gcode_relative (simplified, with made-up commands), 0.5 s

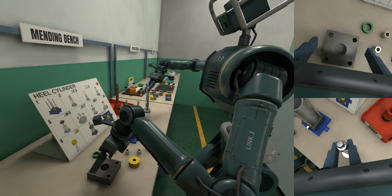R 459 -221 208, 43 46 -78, 72 -69 0, 21. L 489 298 69, 50 -1 -87, 0 -100 0, 107. Base. Camera 255 674 430, 22 -93 -30, -97 -24 5

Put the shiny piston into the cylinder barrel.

T1 G91 G1 X-5.1 Y72.0 Z82.4 A0.0 B0.0 C0.0 S0.0
